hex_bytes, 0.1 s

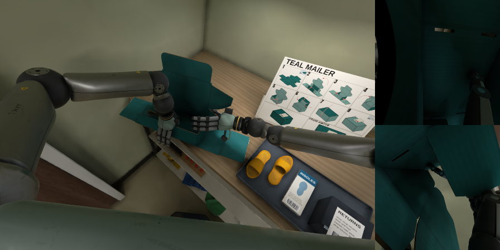R 64 556 447, -90 18 40, -44 -39 -81, 126, tips 0 -80 142, 23 81 143, 0 80 143, -23 80 143. L -82 645 431, 3 99 15, 41 -15 90, 126, tips 0 76 145, 23 -74 146, 0 -74 147, -23 -74 147. Base. Head 6 54. Camera 1481, 0 81 58, 100 0 0

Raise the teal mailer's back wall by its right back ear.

800800800800800800000800800800800800800800800800800800800800800800800800800120800800800800800800800800800800800800800800800800800
